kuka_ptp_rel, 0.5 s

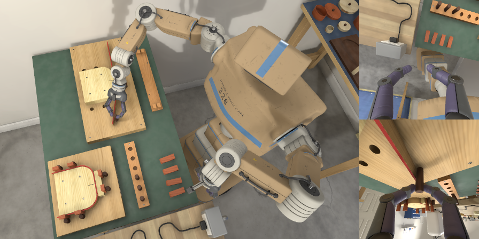R joints 85 60 -104 93 -37 1 -6, 501 -329 93, 45 36 -82, -62 79 1, 12, tips 0 -14 145, 0 15 146. L joints 134 22 -106 101 -84 40 -104, 361 190 333, 0 0 -100, 0 -100 0, 32, tips 0 24 146, 0 -24 147. Torso joints 566. Base. Camera 575 246 1327, -25 -30 -92, -85 53 6

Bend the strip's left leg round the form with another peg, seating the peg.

R: PTP_REL {A1 -2.31, A2 -5.03, A3 4.16, A4 -8.44, A5 -2.91, A6 -13.43, A7 22.90}
R: GRIP(0.0)
L: PTP_REL {A1 -0.08, A2 0.03, A3 0.06, A4 0.14, A5 0.05, A6 -0.10, A7 0.15}
L: GRIP(32.3)
